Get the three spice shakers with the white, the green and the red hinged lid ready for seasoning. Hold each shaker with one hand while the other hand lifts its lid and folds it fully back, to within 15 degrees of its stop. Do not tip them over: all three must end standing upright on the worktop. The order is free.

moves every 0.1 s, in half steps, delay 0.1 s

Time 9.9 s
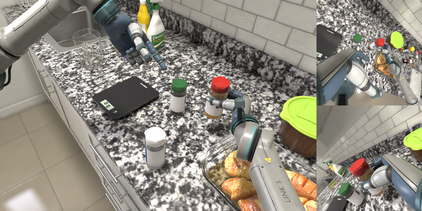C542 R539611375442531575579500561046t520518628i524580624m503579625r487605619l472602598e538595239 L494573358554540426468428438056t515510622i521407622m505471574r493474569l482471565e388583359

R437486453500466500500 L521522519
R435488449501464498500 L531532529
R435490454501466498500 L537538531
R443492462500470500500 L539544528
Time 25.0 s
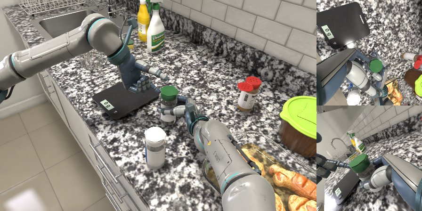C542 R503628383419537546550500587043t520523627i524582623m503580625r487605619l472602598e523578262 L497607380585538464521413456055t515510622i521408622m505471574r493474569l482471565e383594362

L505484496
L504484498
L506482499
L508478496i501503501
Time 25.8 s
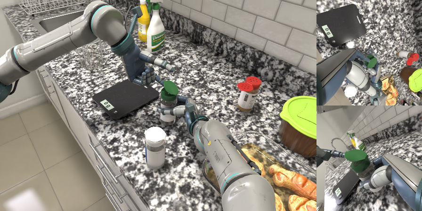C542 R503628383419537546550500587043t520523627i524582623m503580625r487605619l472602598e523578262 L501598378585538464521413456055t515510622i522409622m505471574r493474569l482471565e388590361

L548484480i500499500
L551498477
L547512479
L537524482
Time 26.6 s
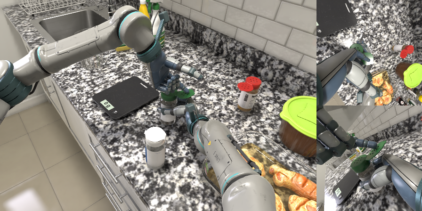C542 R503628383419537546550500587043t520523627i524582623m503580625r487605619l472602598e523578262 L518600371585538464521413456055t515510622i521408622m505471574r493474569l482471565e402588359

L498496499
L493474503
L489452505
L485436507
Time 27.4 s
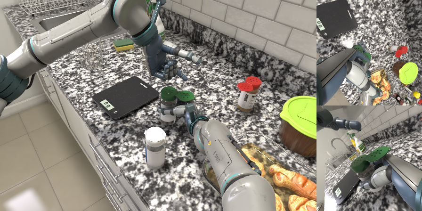C542 R503628383419537546550500587043t520523627i524582623m503580625r487605619l472602598e523578262 L515589372585538464521413456055t515510622i521408622m505471574r493474569l482471565e403583357

hold
hold
R504500505501504498500 L495492497
R508500513501508498500 L489482492
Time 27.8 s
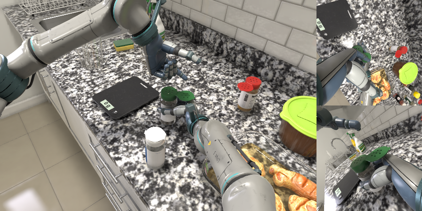C542 R503628383419537546550500587043t520523627i524582623m503580625r487605619l472602598e523578262 L515589372585538464521413456055t515510622i521408622m505471574r493474569l482471565e403583357

R514498525500516500500 L481466489
R521498537500522500500 L474454484
R524500542500526500500 L471448479
R524502542500526500500 L472452480
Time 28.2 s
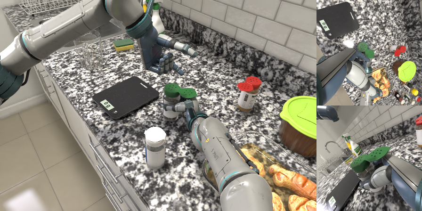C542 R507628389425537555559500581043t520523627i524582623m503580625r487605619l472602598e523581263 L512582370585538464521413456055t515510622i521408622m505471574r493474569l482471565e400580356

R521508539500524500500 L480466486
R523512533500522500500 L490480493
R527514524500518500500 L497492498
R526514516501514498500
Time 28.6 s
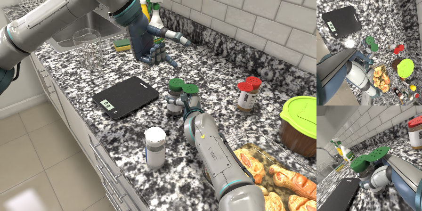C542 R510629398435538566572501570043t520523627i524582623m503580625r487605619l472602598e528597264 L507574367585538464521413456055t515510622i521408622m505471574r493474569l482471565e398576355

R509510509503508500500
R501508506502504501500
hold
hold
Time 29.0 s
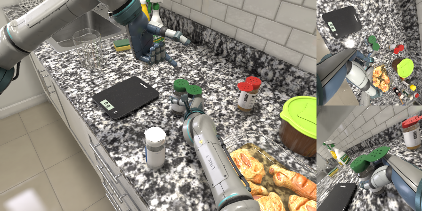C542 R514632400440537571577500564043t520523627i524582623m503580625r487605619l472602598e529607265 L507574367585538464521413456055t515510622i521408622m505471574r493474569l482471565e398576355

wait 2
Rt500513498i500495500m500493499
Rt501500500i499500500m500499500
Rt500501500i500502500m500502500
Rt500501500i500504500m500504500
Rt498493500i500516497m500514498
R501500498t496479497i499522494m501526496
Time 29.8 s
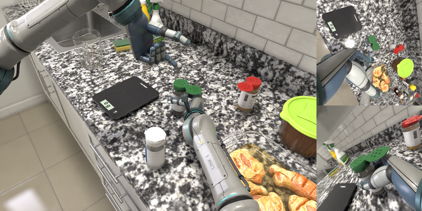C542 R514632400440537571577500564048t520521627i524586623m503582625r487605619l472602598e529607265 L507574367585538464521413456055t515510622i521408622m505471574r493474569l482471565e398576355

R506498492t495471495i498519494m501522497
R513498485t497477496i498507498m501512499
R525494471m500502500
R536488457t499495499i499497501
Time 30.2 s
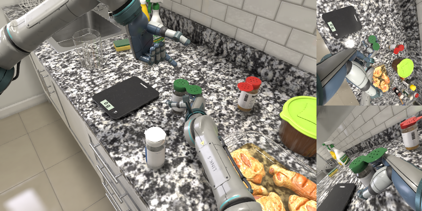C542 R515632399440537571577500564093t516496623i523607618m504606622r487605619l472602598e530606263 L507574367585538464521413456055t515510622i521408622m505471574r493474569l482471565e398576355

R544476445497508500500t499497499m500499500
R542464437496516502500
R536450428494524501500 L497496498499500502500
R528438419494532501500 L490490493496498502500
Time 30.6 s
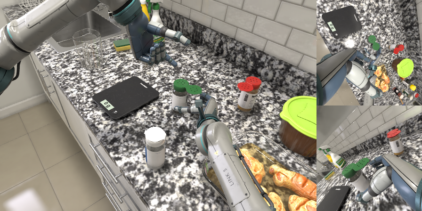C542 R524627388445538574581501559093t515491622i522604619m504605623r487605619l472602598e536604251 L507574367585538464520413456055t515510622i521408622m505471574r493474569l482471565e398576355

R512432410494538501500 L474478482488498504500
R495436403494540501500 L455464470478496507500
R476444399494542501500e503464441 L437454461473494510500
R459454398494542501500e498464454 L429452452470496511500
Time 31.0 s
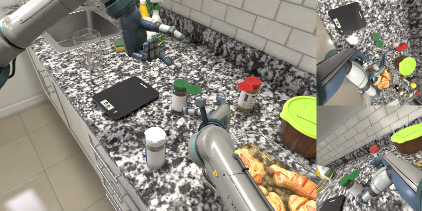C542 R529614368467541585594504535093t515490622i522604619m504605623r487605619l472602598e540598234 L501569363585537462524410465055t515510622i521408622m505471574r493474569l482471565e396574354

R447462399496542502500 L421452449469496512500
R437472402497542500500 L418456447470494515500e467490494
R429484410498542499500 L416466446468494517500
R418494418498542499500 L416474443467496519500
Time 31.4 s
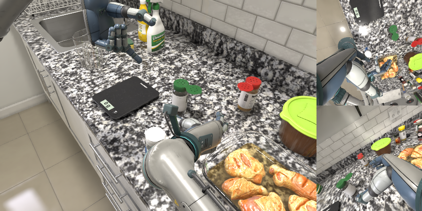C542 R519605345495543590600505503093t515490622i522604619m504605623r487605619l472602598e538589227 L485559352583536458534407487055t515510622i521408622m505471574r493474569l482471565e388571352

R412508430498542499500 L414484444470496518500
R409522441498542499500 L416496446472496519500
R405538457500544497500 L418510447472496519500
R405554475501546496500 L421524449472496522500
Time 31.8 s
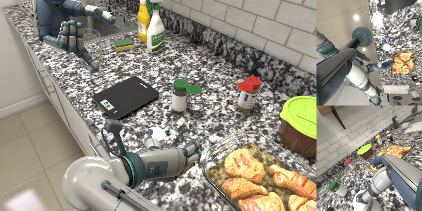C542 R502606329523542588596504472093t515490622i522604619m504605623r487605619l472602598e528570239 L466555340580537453546412509055t515510622i521408622m505471574r493474569l482471565e378572352

R416568502500544493500e361456637 L428540456472498522500
R432572520500538493500e361484620 L437550461476498520500
R453560525501530496500e391502585 L456548469481498516500
R473540520501518498500e434510549 L473534479487500511500
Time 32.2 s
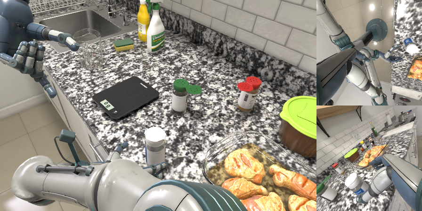C542 R486620327553539576582500443093t515490622i522604619m504605623r487605619l472602598e499559267 L450562329576539449558423527055t515510622i521408622m505471574r493474569l482471565e367580354

R490520507500508500500 L489518487493502507500
R499506502
hold
hold
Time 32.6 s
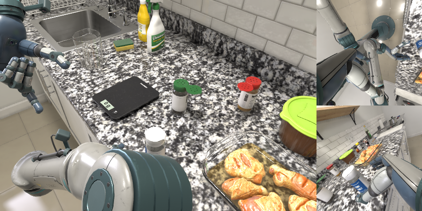C542 R482625329560537571577500436093t515490622i522604619m504605623r487605619l472602598e490561274 L446567326574540446562428532055t515510622i521408622m505471574r493474569l482471565e363584354

R511506508 L511512508
R524514517 L526526516
R537522531 L540540523
R542524542 L547548531
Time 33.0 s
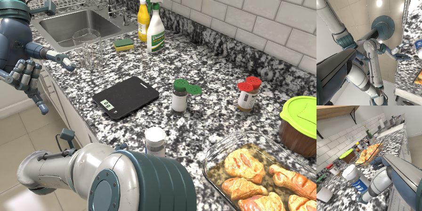C542 R485626331559537571577500436093t515490622i522604619m504605623r487605619l472602598e492562274 L448569328574540446562428532055t515510622i521408622m505471574r493474569l482471565e364584355

R539524542 L549552535
R532520538 L549552535
R523514526 L550550533
R514508515 L550550533
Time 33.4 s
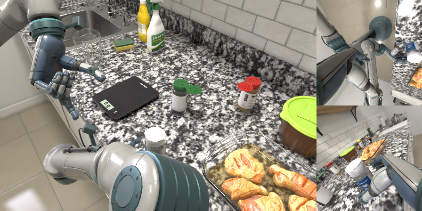C542 R493631340559538571577500436093t515490622i522604619m504605623r487605619l472602598e495567277 L459581335574540446562428532055t515510622i521408622m505471574r493474569l482471565e368586357

R505504506 L550550530
L550550530
L549550527
L549550527
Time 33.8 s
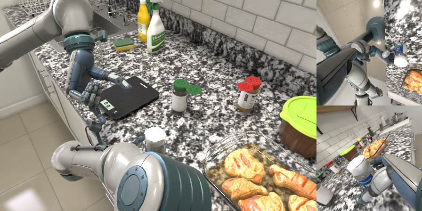C542 R495632342559538571577500436093t515490622i522604619m504605623r487605619l472602598e496569278 L470592342574540446562428532055t515510622i521408622m505471574r493474569l482471565e375588359

L552550527
L553550523
L544542517
L531530512
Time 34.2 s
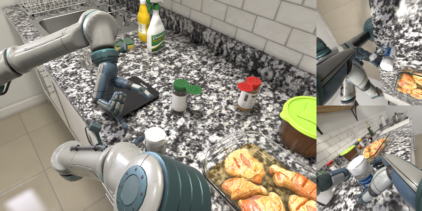C542 R495632342559538571577500436093t515490622i522604619m504605623r487605619l472602598e496569278 L482603347574540446562428532055t515510622i521408622m505471574r493474569l482471565e383590361

L517516507
hold
hold
L498500499
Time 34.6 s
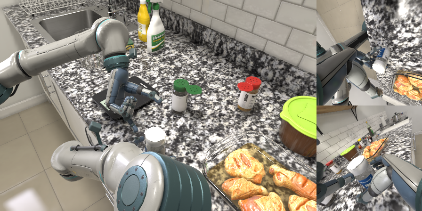C542 R495632342559538571577500436093t515490622i522604619m504605623r487605619l472602598e496569278 L486607349574540446562428532055t515510622i521408622m505471574r493474569l482471565e387591361

Rt501505500i499493502m500494500
Rt503517501i500485504m500482502
Rt503522503i501489503m499481501
Rt504538502i503488502m498488502
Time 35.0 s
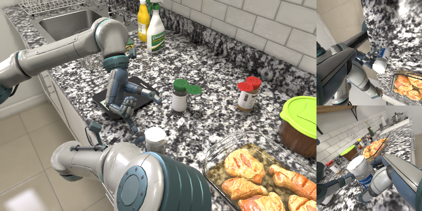C542 R495632342559538571577500436088t516495622i521598621m504599623r487605619l472602598e496569278 L486607349574540446562428532055t515510622i521408622m505471574r493474569l482471565e387591361

Rt504538499i502485502m499485500
Rt503531497m500486500
Rt503530494i499487501m501485499
Rt502532493i499482500m501483497
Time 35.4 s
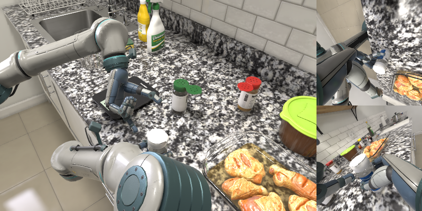C542 R495632342559538571577500436047t519524626i524587623m503584625r487605619l472602598e496569278 L486607349574540446562428532055t515510622i521408622m505471574r493474569l482471565e387591361

Rm501482496
hold
Rt501534491i499486500
Rm501484497
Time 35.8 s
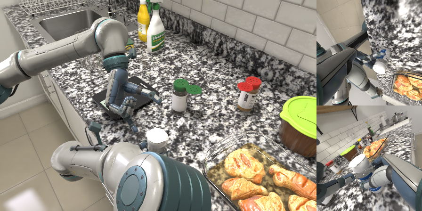C542 R495632342559538571577500436046t520522627i524584623m503582625r487605619l472602598e496569278 L486607349574540446562428532055t515510622i521408622m505471574r493474569l482471565e387591361

hold
L503502500
L513514499
L524526497
L528522495
L523510495
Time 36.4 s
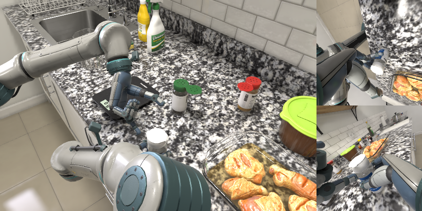C542 R495632342559538571577500436046t520523627i524584623m503582625r487605619l472602598e496569278 L489610349574540446562428532055t515510622i521408622m505471574r493474569l482471565e389592362

L516500494
L511494495
L507488497
L506486499
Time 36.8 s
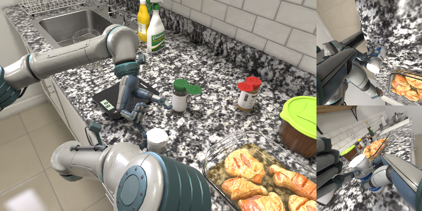C542 R495632342559538571577500436046t520523627i524584623m503582625r487605619l472602598e496569278 L493611347574540446562428532055t515510622i521408622m505471574r493474569l482471565e392592361

L504484498
L504482498i499502500
L507480497i498503501
L511476498i497505501
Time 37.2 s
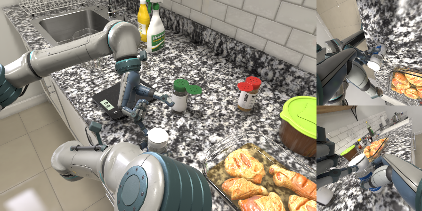C542 R495632342559538571577500436046t521523627i524585623m503582625r487605619l472602598e496569278 L494608347574540446562428532056t515510622i522406622m505471574r493474569l482471565e394591361

L519474494i499503501
L529470491i501500500
L539472486i502498500
L548476485
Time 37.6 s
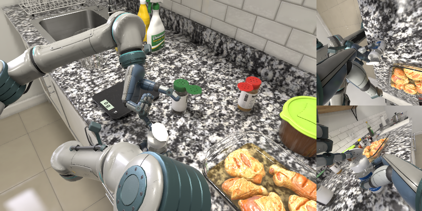C542 R495632342559538571577500436046t520523627i524585623m503582625r487605619l472602598e496569278 L498602346574540446562428532054t515510622i520410623m505471574r493474569l482471565e399587359

L552490483
L552504483
L545520485
L535528488
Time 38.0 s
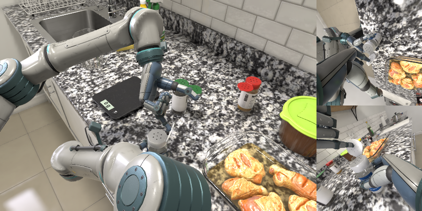C542 R495632342559538571577500436046t520523627i524585623m503582625r487605619l472602598e496569278 L509599342574540446562428532055t515510622i521408622m505471574r493474569l482471565e410585356

L523530492
L513524495
L507516497
hold
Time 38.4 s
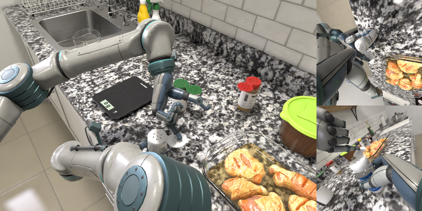C542 R495632342559538571577500436046t520523627i524585623m503582625r487605619l472602598e496569278 L514605340574540446562428532055t515510622i521408622m505471574r493474569l482471565e414588355

L496486502
L490464503
L485442507
L483434507
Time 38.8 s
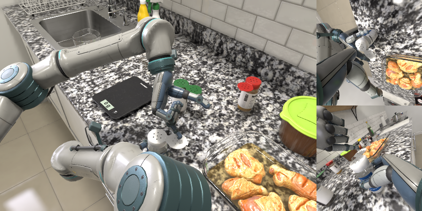C542 R495632342559538571577500436046t520523627i524585623m503582625r487605619l472602598e496569278 L514602340574540446562428532055t515510622i521408622m505471574r493474569l482471565e414586355

L488456504
L497486500
hold
hold
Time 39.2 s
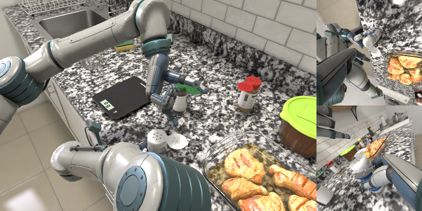C542 R495632342559538571577500436046t520523627i524585623m503582625r487605619l472602598e496569278 L511593342574540446562428532055t515510622i521408622m505471574r493474569l482471565e414582353

Rt500526494i499490500m501488498 L491494506t500493500i500494499m500492520r498493522l500497515
Rt500509499i500497500m500496499 L480486515t500499500i500488497m499451548r496460551l494469539
Rt500501500i500501500m500501500 L464474526t500501500m499430546r494425548l490431533
Rt500501500i500503500m500503500 L449468537r497429529l490436520
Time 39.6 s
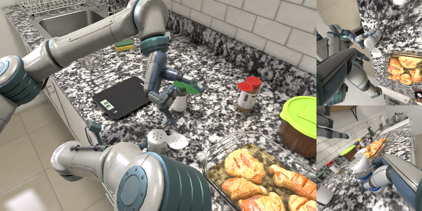C542 R495632342559538571577500436046t520523627i524585623m503583625r487605619l472602598e496569278 L510592343574540446562428532058t515506622i521403621m505463595r491468591l481468581e413581353

Rt500501500i500505500m500505500 L436466545m499465505r499457505l495454498
Rt497485499i499518496m501520498 L427470551m500484499r500483497l500485495
R497500498t495473496i498519494m501523497 L425478555r500493498l501495498
R491498491t495469494i497514496m501516498 L421482557l500497499
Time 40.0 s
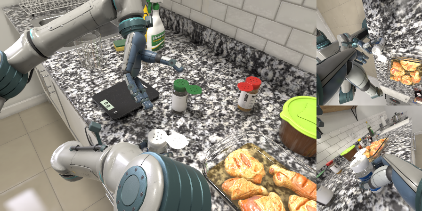C542 R495632342559538571577500436057t520519627i524593622m503590625r487605619l472602598e496569278 L496585353575539446561428532093t515510622i521396619m504400623r487399621l471402600e404578355

R482496477t497481496i498503499 L420482558l500497499
R473492466i499498501 L420482558
R467482460m500499500 L422482555
R467470460 L432486548
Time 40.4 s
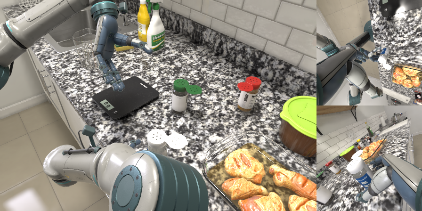C542 R491631338559537571577500436093t515491623i521605619m504606623r487605619l472602598e495567277 L478581366575539446561428532093t515510622i521396619m504395623r487394619l472399599e393576355

R479448468t500499499 L453490533
R490428476500498500500 L473494520
R500412486500496500500 L490498507
R506404492500494500500 L499500502
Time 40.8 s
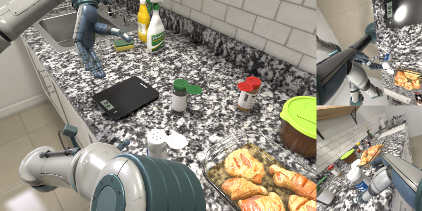C542 R486620330558538572578500437093t515490622i521604619m504605623r487605619l472602598e493558270 L467578374574539446561428532093t515510622i521396619m504395623r487394619l472398598e389572353

R506400495501492498500
R508398496501494498500 L500500500500498500500
R509402494501494498500
R508412496500494500500e511480446
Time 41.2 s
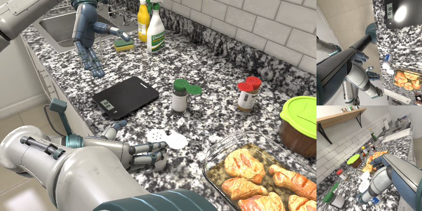C542 R487599329555538575581500441093t515490622i521604619m504605623r487605619l472602598e495549255 L467578374575540446561428532093t515510622i521396619m504395623r487394619l472398598e389572353

R505436496500496500500e508490464
R504458498501496498500
R502480501
hold
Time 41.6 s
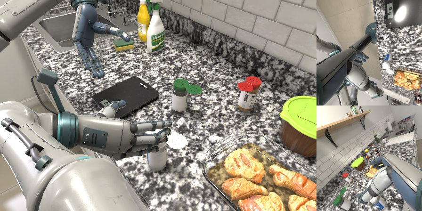C542 R488584328551538577583500444093t515490622i521604619m504605623r487605619l472602598e496546246 L467578374575540447561428532093t515510622i521396619m504395623r487394619l472398598e388572353

R500500500
hold
hold
hold
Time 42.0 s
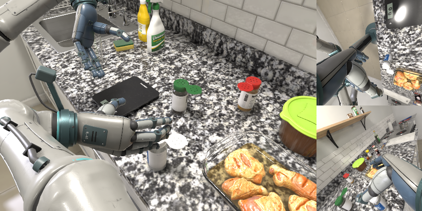C542 R488583328551537577583500445093t515490622i521604619m504605623r487605619l472602598e496546245 L467578374575540447561428532093t515510622i521396619m504395623r487394619l472398598e388572353

hold
hold
hold
hold
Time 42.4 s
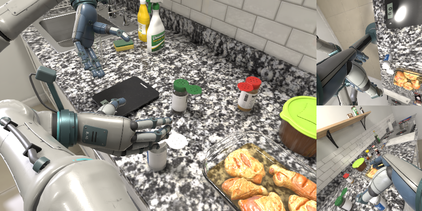C542 R488583328551537577583500445093t515490622i521604619m504605623r487605619l472602598e496546245 L467578374575540447561428532093t515510622i521396619m504395623r487394619l472398598e388572353

hold
hold
hold
hold
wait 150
done
